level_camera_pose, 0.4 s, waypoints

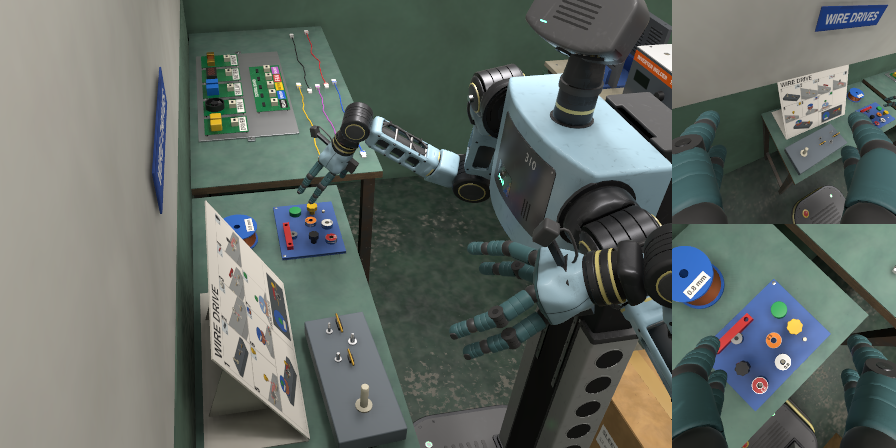R -21 914 1312, -35 90 25, 56 -1 83, 112, tips 19 -66 131, 19 66 131, -19 66 131, -19 -66 131. L 174 545 545, -81 51 30, 29 -10 95, 112, tips 19 66 131, 19 -66 131, -19 -66 131, -19 66 131. Base. Camera 1056, 1 62 78, 100 -1 0
R495728578465590525556499583112t500500500i500500500m500500500r500500500 L544636386419551530529490595112t500500500i500500500m500500500r500500500 B500500500

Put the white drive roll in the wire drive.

R495737578465590525556499583084t500518500i500483500m500483500r500517500
